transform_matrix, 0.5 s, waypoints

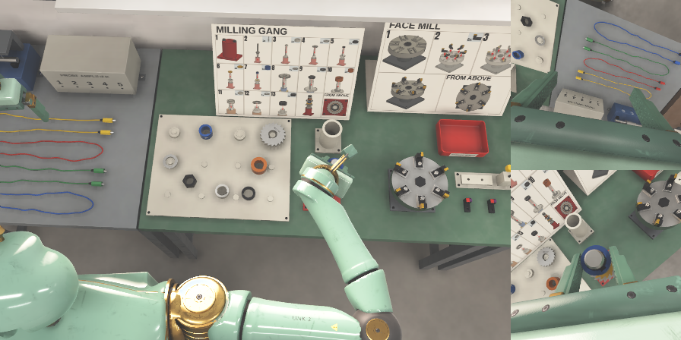R 388 -549 254, 51 -36 -78, -58 -81 0, 40. L 481 156 415, 0 0 -100, 0 100 0, 110. Base. Camera 11 -350 1301, 34 0 -94, -5 -100 -1
right matrix: 0.635 -0.581 0.509 0.388 -0.456 -0.814 -0.360 -0.549 0.623 -0.004 -0.782 0.254; gripper: 0.040
left matrix: -1.000 -0.001 -0.001 0.481 -0.001 1.000 0.000 0.156 0.001 0.000 -1.000 0.415; gripper: 0.110
base: 0.000 0.000 0.000

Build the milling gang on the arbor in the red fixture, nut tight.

right matrix: 0.635 -0.581 0.509 0.388 -0.462 -0.813 -0.353 -0.549 0.619 -0.011 -0.785 0.190; gripper: 0.030
